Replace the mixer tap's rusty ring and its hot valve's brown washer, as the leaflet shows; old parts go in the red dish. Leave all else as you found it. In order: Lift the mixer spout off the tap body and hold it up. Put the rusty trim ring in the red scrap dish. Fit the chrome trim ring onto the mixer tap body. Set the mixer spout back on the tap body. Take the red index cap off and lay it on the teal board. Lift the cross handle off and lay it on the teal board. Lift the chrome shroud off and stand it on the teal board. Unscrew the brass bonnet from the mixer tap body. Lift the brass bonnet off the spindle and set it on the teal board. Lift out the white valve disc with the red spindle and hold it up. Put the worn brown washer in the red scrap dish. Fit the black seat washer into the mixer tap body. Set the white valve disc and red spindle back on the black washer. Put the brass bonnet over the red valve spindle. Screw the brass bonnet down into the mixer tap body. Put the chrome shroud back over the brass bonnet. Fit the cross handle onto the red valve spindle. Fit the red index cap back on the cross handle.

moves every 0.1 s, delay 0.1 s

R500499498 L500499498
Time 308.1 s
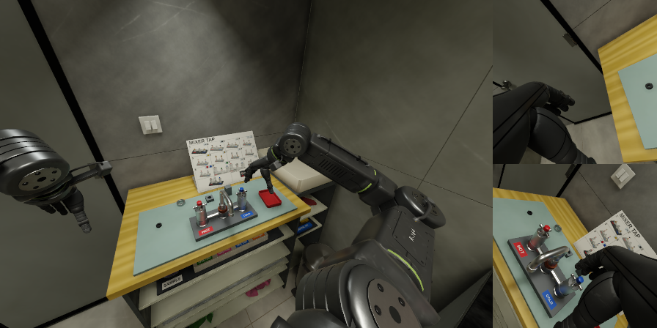C528 R509578360500600500423500564080t513490603i518589604m503590605r489590602l476588586e589567318 L407569317500600500577500436081t513510603i518411604m503410605r489410602l476412586e409518227 E450528

B503498497
B509491488
L500500500 B519482476
B528473464
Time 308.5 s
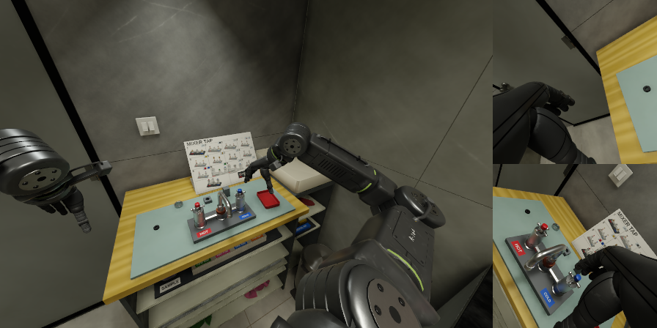C528 R509577361500600500423500564080t513490603i518589604m503590605r489590602l476588586e588567320 L407568318500600500577500436081t513510603i518411604m503410605r489410602l476412586e409518227 E450528

B535465455
B540459447
B544455442
B546453440
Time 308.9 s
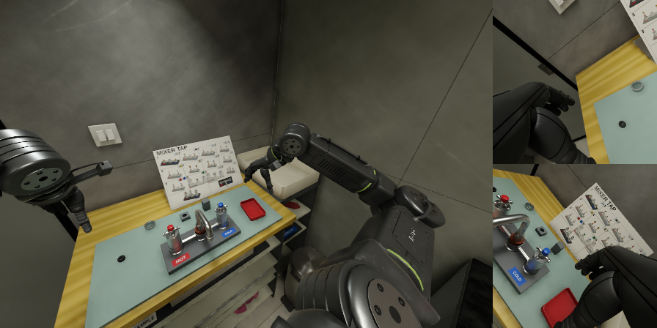C528 R509578361500600500423500564080t513490603i518589604m503590605r489590602l476588586e588567317 L407569317500600500577500436081t513510603i518411604m503410605r489410602l476412586e410518222 E450528

B545454441
B543456444
B538461449
B532467457
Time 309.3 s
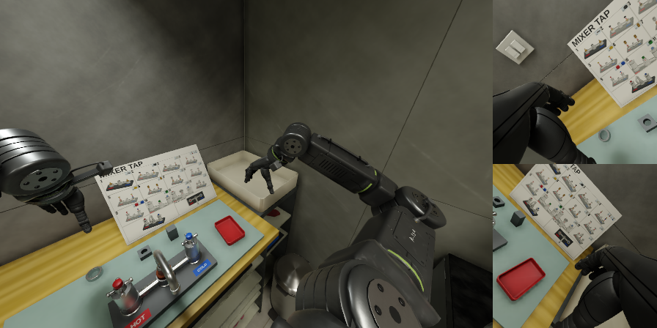C528 R510578360500600500423500564080t513490603i518589604m503590605r489590602l476588586e588567315 L407569317500600500577500436081t513510603i518411604m503410605r489410602l476412586e410517221 E450528

B525476467
B517485479
B507494491
hold
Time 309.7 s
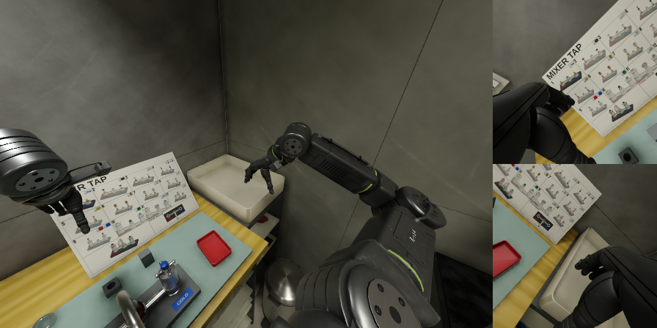C528 R509578359500600499423500564080t513490603i518589604m503590605r489590602l476588586e589567316 L407569316500600499577500436081t513510603i518411604m503410605r489410602l476412586e409517224 E450528

hold
R501499499
hold
hold
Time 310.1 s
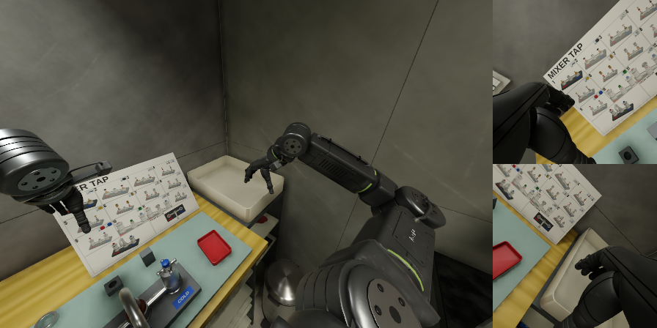C528 R509578360500600500423500564080t513490603i518589604m503590605r489590602l476588586e589567319 L407569317500600500577500436081t513510603i518411604m503410605r489410602l476412586e409518228 E450528

hold
hold
hold
E508504
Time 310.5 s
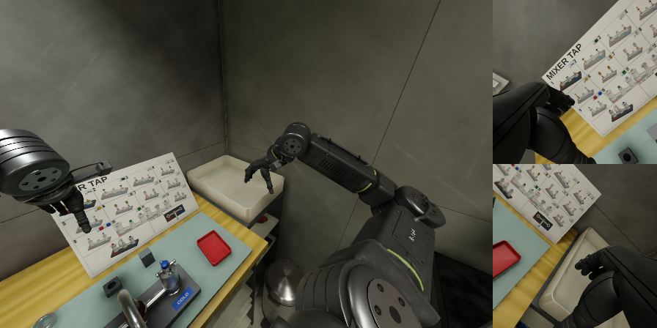C528 R509578360500600500423500564080t513490603i518589604m503590605r489590602l476588586e589567318 L407569317500600500577500436081t513510603i518411604m503410605r489410602l476412586e409518227 E450528

E531514
E564529
L500500499 E598543
E620553
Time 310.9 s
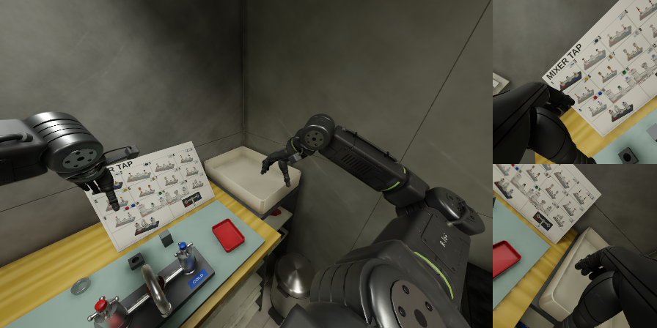C532 R529576358500600500433500575080t513490603i518589604m503590605r489590602l476588586e601565304 L422567330500600500567500425081t513510603i518411604m503410605r489410602l476412586e410516241 E458532

E626556
E614551
E586538
hold
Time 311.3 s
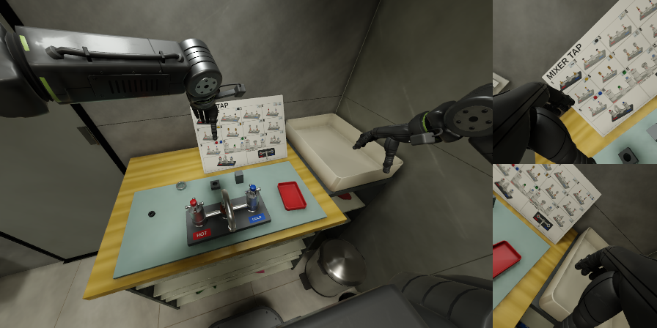C545 R589572329500600500478500598080t513490603i518589604m503590605r489590602l476588586e626560247 L481562358500600500522500402081t513510603i518411604m503410605r489410602l476412586e428511285 E487545

hold
hold
hold
hold
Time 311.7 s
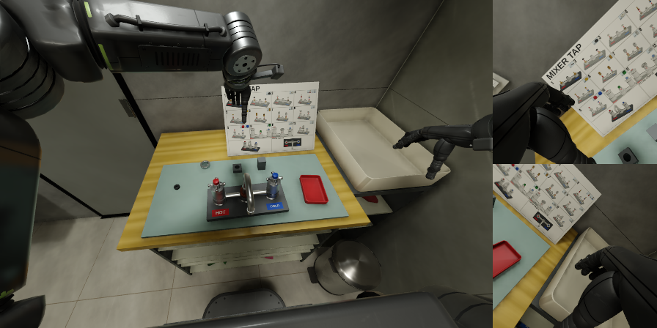C548 R600571318500600500490500600080t513490603i518589604m503590605r489590602l476588586e627559232 L497561360500600500510500400081t513510603i518411604m503410605r489410602l476412586e435510294 E494548

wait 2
R499500499 L499500498
R499505499e500506501 L499505498e501507501
R499513499e500514501 L499513499e501515501
R499523499e500522500 L499523499e501523501
R499530499e500526498 L499531499e501528502
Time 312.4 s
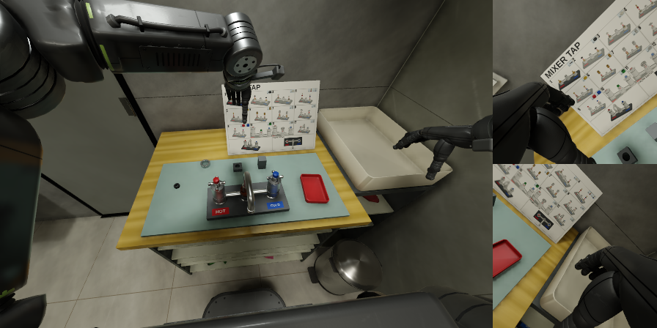C548 R600571318500600500490500600080t513490603i518589604m503590605r489590602l476588586e627559232 L497562360500600500510500400081t513510603i518411604m503410605r489410602l476412586e435510294 E494548

R499531499e500527498 L499531499e501529501
R499529498e500528499 L499530499e501529501
R499526498e500527501 L499526498e501528500
R499527499e500528501 L499527498e501529501
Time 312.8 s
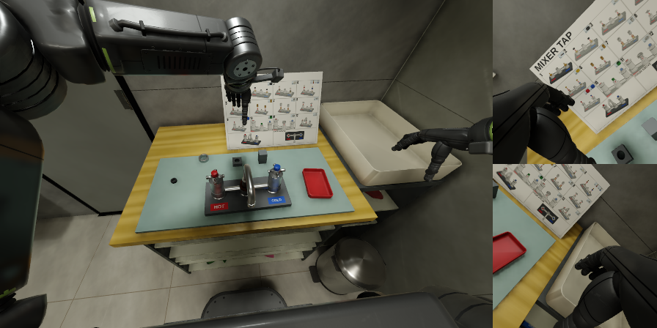C548 R600572318500600500490500600080t513490603i518589604m503590605r489590602l476588586e627558231 L497563360500600500510500400081t513510603i518411604m503410605r489410602l476412586e435510294 E494548

R499526499e500527501 L499526498e501529501
R499527499e500528501 L499527499e501529501
R499524499e500527502 L499524499e501527500
R499518499e501524504 L499518499e502523499
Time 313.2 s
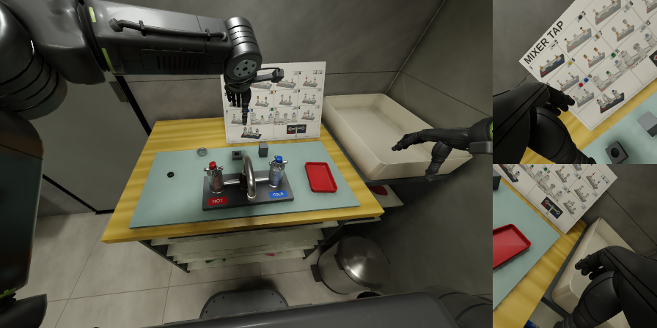C548 R600572318500600500490500600080t513490603i518589604m503590605r489590602l476588586e627559232 L497563359500600500510500400081t513510603i518411604m503410605r489410602l476412586e435510294 E494548

hold
hold
hold
hold
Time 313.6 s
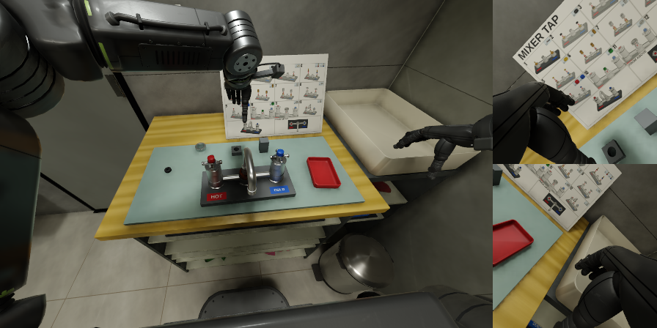C548 R600570318500600500490500600080t513490603i518589604m503590605r489590602l476588586e627559232 L497561359500600500510500400081t513510603i518411604m503410605r489410602l476412586e435510294 E494548

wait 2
Ri501500500r500487501l500496502
Ri502500500m501500500r500463494l502476506
Rm502500500r502447471l505451493
Rr502458456l506450470
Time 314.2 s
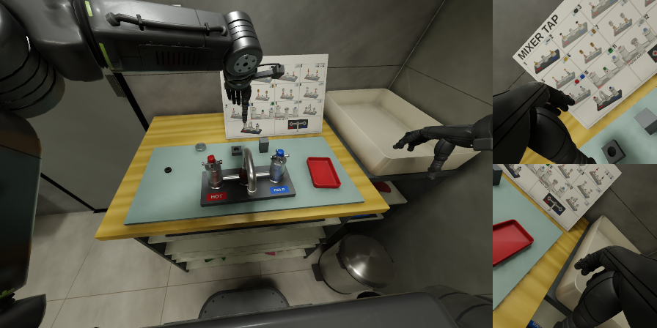C548 R600571318500600500490500600080t513490603i519589604m504590605r489565601l477574591e627559232 L497561360500600500510500400081t513510603i518411604m503410605r489410602l476412586e435510294 E494548

Rr502481462l504469460
Rr501496482l501492470
Rl500500489
Rr500500498
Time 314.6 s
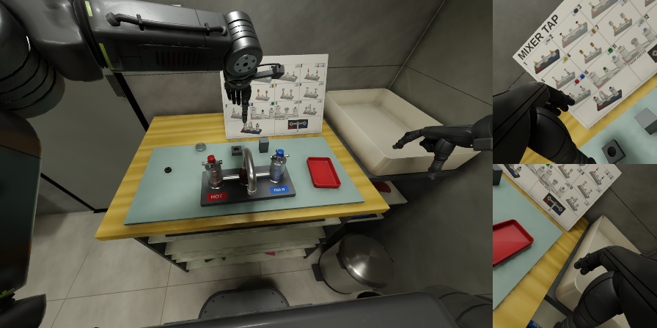C548 R600571318500600500490500600080t513489603i520589604m505590605r492534559l482532552e627559232 L497561360500600500510500400081t513510603i518411604m503410605r489410602l476412586e435510294 E494548

Rr500500496l501501498
R498500499r500500498l500500499
R496501500500500501500r500500498l500500499
R494503501500500503500l500500499e500506503
R492504503500499504500e500509505
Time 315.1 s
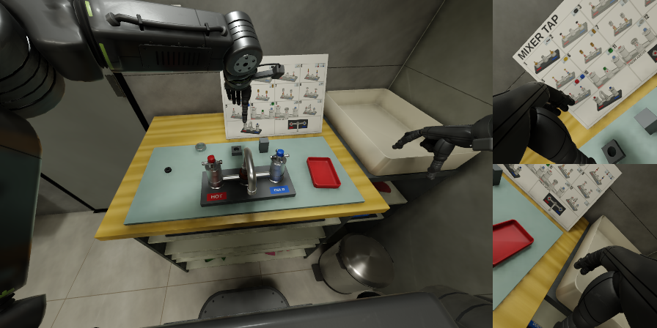C548 R600571318500600500490500600080t513489603i520589604m505590605r492533557l482532551e627559232 L497561360500600500510500400081t513510603i518411604m503410605r489410602l476412586e435510294 E494548

R490506504500499505500e499512509
R487507506500498505500e499513511
R484508507500498506500e499514511
R481508509501498507500e498514514
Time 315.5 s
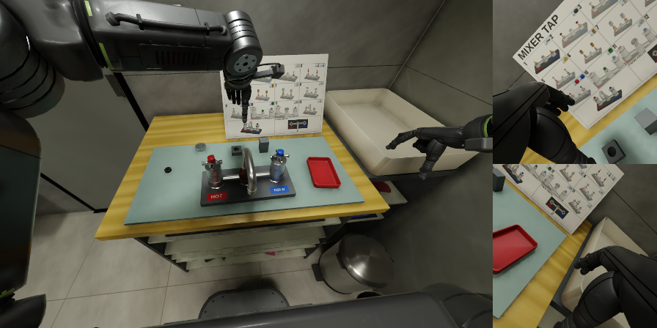C548 R597573320495600500489500599080t513489603i520589604m505590605r492534556l482533550e627563235 L497561360500600500510500400081t513510603i518411604m503410605r489410602l476412586e435510294 E494548

R478507510501497507500e497515518
R474507511501496507500e497515519
R471506512500495507500e496514524
R467505513500494507500e496514525
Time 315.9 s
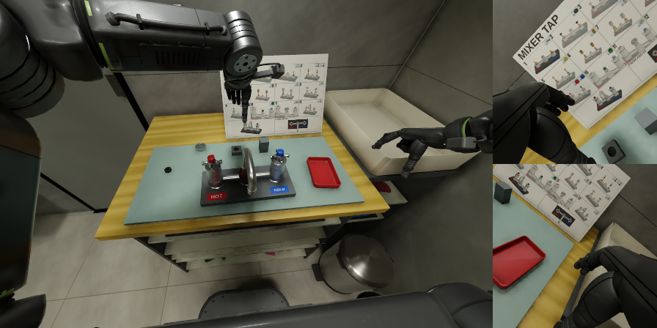C548 R591575323487599500486498599080t513489603i520589604m505590605r492534556l482533550e626567240 L497561359500600500510500400081t513510603i518411604m503410605r489410602l476412586e435510294 E494548

R465502514500494506500e496510528
R463501514501493505500e495508529
R461499513501492504500e494505531
R460497512501492503500e493503533
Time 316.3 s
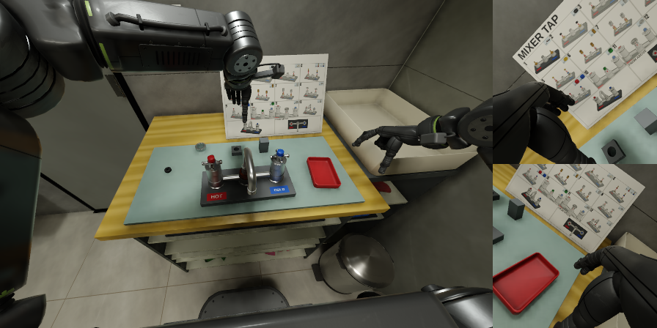C548 R580577328481598498480498598080t513489603i520589604m505590605r492534556l482533550e625571248 L497561359500600500510500400081t513510603i518411604m503410605r489410602l476412586e436510294 E494548

R460495511501492501500e493499534
R461494510501492500500e493495533
R463493509501493499500e493491532
R466492507501493498500e494488529
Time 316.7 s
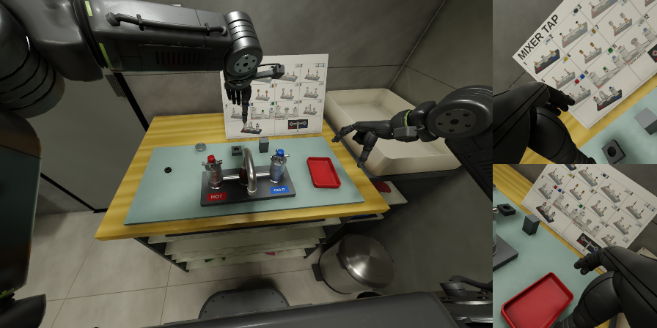C548 R567576332479598497471497596080t513489603i520589604m505590605r492534556l482533550e623571259 L497561359500600500510500400081t513510603i518411604m503410605r489410602l476412586e436510294 E494548

R469492506501494497500e494485527
R472492505502495495500e494482525
R476492504502496495500e495480521
R480492503502497494500e496479518
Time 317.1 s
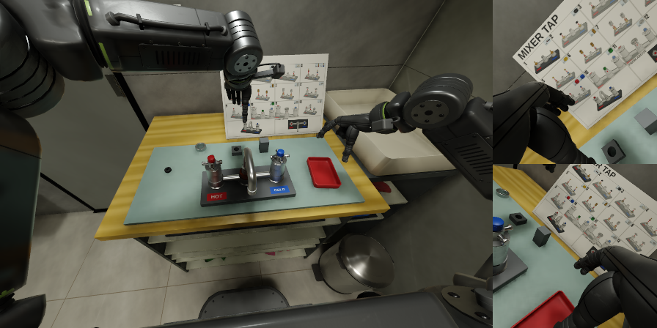C548 R557574335483598496464497593080t513489603i520589604m505590605r492534556l482533550e621566268 L497561359500600500510500400081t513510603i518411604m503410605r489410602l476412586e436510294 E494548

R484493502501498494500e496479516
R488493502501498494500e497478512
R491494502501499494500e497478510
R494494501502500494500e498480507
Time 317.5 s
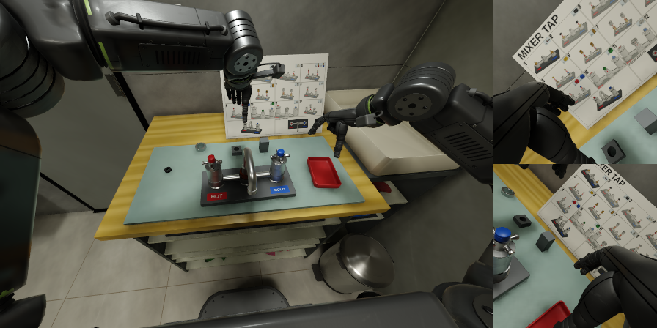C548 R552572336490599497462499592080t513489603i520589604m505590605r492534556l482533550e620559273 L497561359500600500510500400081t513510603i518411604m503410605r489410602l476412586e436510294 E494548

R496496501502500494500e497483507
R497496500502501495500e499485505
R498496501501501496500e499488504
R499497500501501497500e499490503
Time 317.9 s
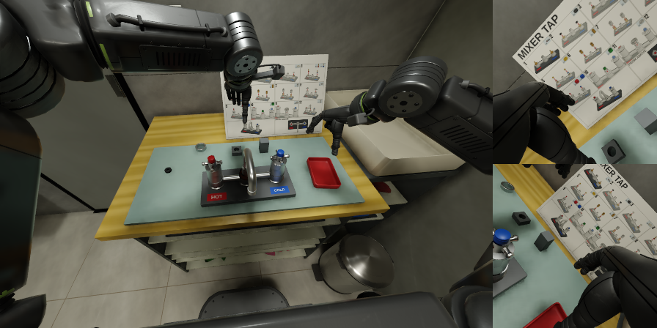C548 R551571337496600499461500592080t513489603i520589604m505590605r492534556l482533550e619553275 L497562359500600500510500400081t513510603i518411604m503410605r489410602l476412586e436510294 E494548

R500497500e499492501 Le501499500
R500498499501501498500e500495500
Re500497500
R499499499500500499500
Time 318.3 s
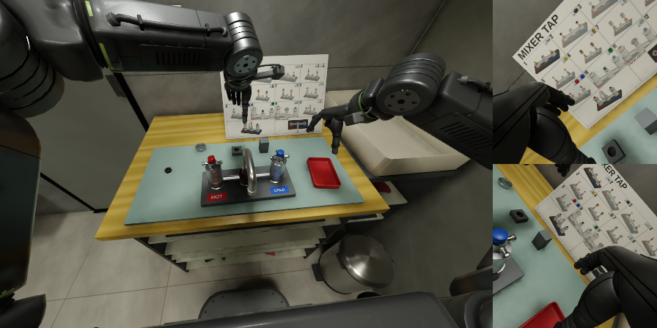C548 R551570337499600500462500593080t513489603i520589604m505590605r492534556l482533550e619551275 L497562359500600500510500400081t513510603i518411604m503410605r489410602l476412586e436510294 E494548

R499499499
hold
hold
hold
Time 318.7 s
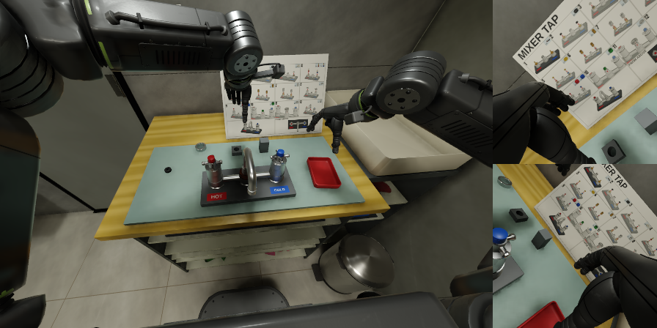C548 R551570337500600500462500593080t513489603i520589604m505590605r492534556l482533550e619550275 L497561359500600500510500400081t513510603i518411604m503410605r489410602l476412586e436510293 E494548

hold
R499499498
R498498498
hold
hold
R499499498
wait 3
Lr500504501
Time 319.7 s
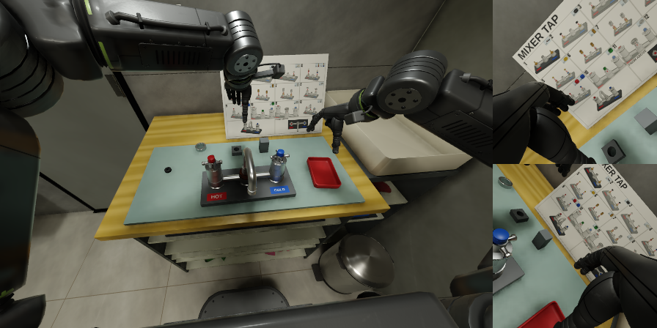C548 R551570337500600500462500593080t513489603i520589604m505590605r492534556l482533550e619550275 L497561359500600500510500400081t513510603i518411604m503410605r489410602l476412586e436510293 E494548

Li501500500m501500500r500524499l501513505
Li502500500r501551481l504539502
Lm502500500r502551460l506554481
Lr503530456l504541462
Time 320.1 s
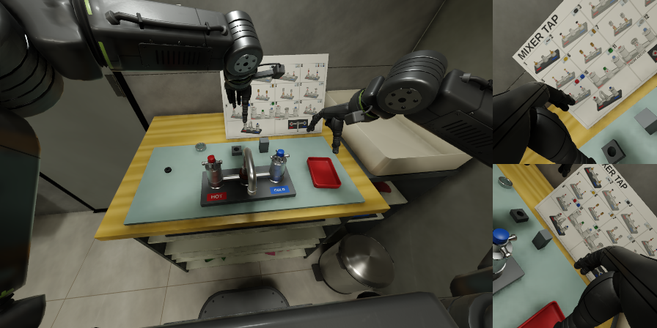C548 R551570337500600500462500593080t513489603i520589604m505590605r492534556l482533550e619550275 L497561359500600500510500400081t513510603i519411604m504410605r489448595l478438591e436510293 E494548

Lr502508470l503518463
hold
Ll500499494
L499499497500502500500t500496501i500507501m500504500l500499498
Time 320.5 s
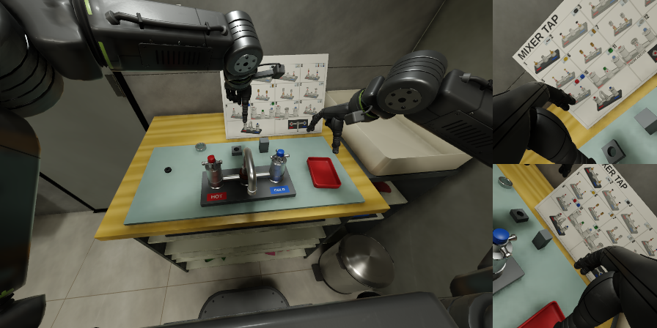C548 R551570337500600500462500593080t513489603i520589604m505590605r492534556l482533550e619550275 L497561359500600500510500400081t513511603i520411604m505410605r492466556l482468552e436510293 E494548

L500499492500507500500t500490501i500513501m500510500
L500498486500513500500t500489501i500514501m500512500
L500498481500519500500t500487500i500512500m500512500
L500497478500522500500t500488500i500511500m500512500
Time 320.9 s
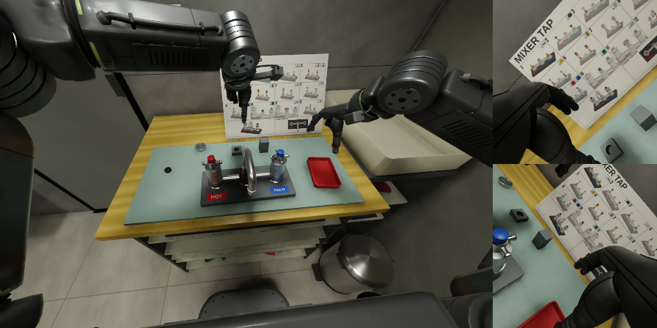C548 R551570337500600500462500593080t513489603i520589604m505590605r492534556l482533550e619550275 L498561357500600500501500400065t513501605i520424606m505421605r492466556l482467550e434510293 E494548

L501497477500524500500t500488500i500511500m500512500
L501497477500524499500t500488500i500504500m500512500
L501498477500524500500t500495500i500505500m500505500
L501498477500524499500t500497500m500505500
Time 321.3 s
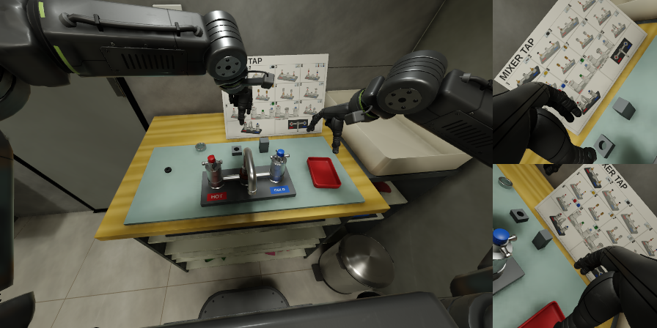C548 R551570337500600500462500593080t513489603i520589604m505590605r492534556l482533550e619550275 L498560350500600500475500403039t513487605i520435606m505435605r492466556l482467550e426511292 E494548

L501498477500524500500i500502500m500501500
L501498477500524500500t501486497i500507498m500508498r500500498l500500499e482507497
L501498477499524500500t500498500i500501500m500501500r499500500
L501498477499524500500t500489498i500506499m500506499r500500499
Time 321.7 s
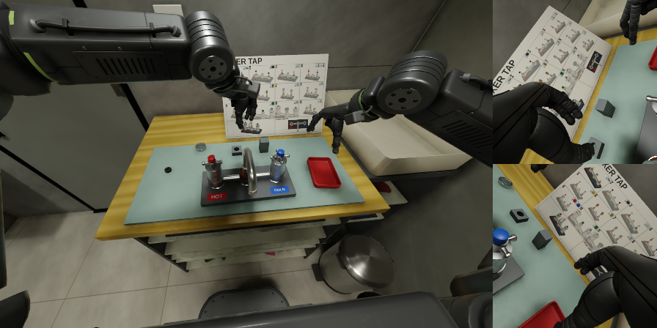C548 R551570337500600500462500593080t513489603i520589604m505590605r492534556l482533550e619550275 L499560343499600501450500413027t513480604i520440605m505440604r492466555l482467550e419513291 E494548

L501498476499524499500t499505501i500497501m500497501r500500501l501500500
L501498477500524499500
L501498477500524499500
L501498477500524500500
